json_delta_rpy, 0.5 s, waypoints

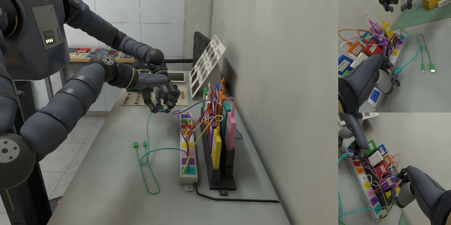R 477 -81 946, 48 -1 -88, 73 57 39, 13, tips 17 27 107, 17 67 108, 7 43 74, -10 40 66, -22 39 60. L 449 108 835, -9 -19 -98, -67 73 -8, 1, tips 18 -36 106, 18 -58 108, 7 -45 62, -11 -43 56, -22 -41 51. Base. Camera 517 -775 1265, -5 90 -44, 100 6 1

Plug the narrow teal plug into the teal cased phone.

{"right": {"position": {"x": -20.9, "y": 54.3, "z": 8.1}, "rotation": {"roll": -6.5, "pitch": -3.9, "yaw": 14.3}, "thumb": {"thumb_x": 0.0, "thumb_y": 0.0, "thumb_z": -0.2}, "index": {"index_x": -0.2, "index_y": -0.4, "index_z": 0.5}, "middle": {"middle_x": 0.0, "middle_y": 0.0, "middle_z": -0.4}, "ring": {"ring_x": -0.1, "ring_y": 0.2, "ring_z": -0.7}, "little": {"little_x": 0.3, "little_y": -0.1, "little_z": 0.1}}, "left": {"position": {"x": -3.3, "y": -48.8, "z": 24.3}, "rotation": {"roll": -31.1, "pitch": 6.1, "yaw": -15.2}, "thumb": {"thumb_x": 1.0, "thumb_y": -16.1, "thumb_z": -10.0}, "index": {"index_x": 3.3, "index_y": 16.5, "index_z": -10.2}, "middle": {"middle_x": 0.0, "middle_y": 0.0, "middle_z": -0.1}, "ring": {"ring_x": -0.2, "ring_y": -0.3, "ring_z": -0.2}, "little": {"little_x": 0.4, "little_y": 0.0, "little_z": -0.1}}}
